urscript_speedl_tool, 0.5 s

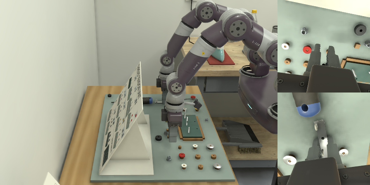R 134 756 1445, 0 100 0, -1 0 100, 18. L 130 702 1044, -1 100 -1, -1 1 100, 17. Base. Camera 781, 0 44 90, 100 0 0

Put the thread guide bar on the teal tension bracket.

speedl(in_tool([-0.026, -0.050, -0.089, 0.00, 0.00, 0.36]), a=5) # right
rq_move(234) # right
speedl(in_tool([0.000, 0.000, 0.000, 0.00, 0.00, 0.00]), a=5) # left
rq_move(210) # left
set_base([0.000, 0.000, 0.000])
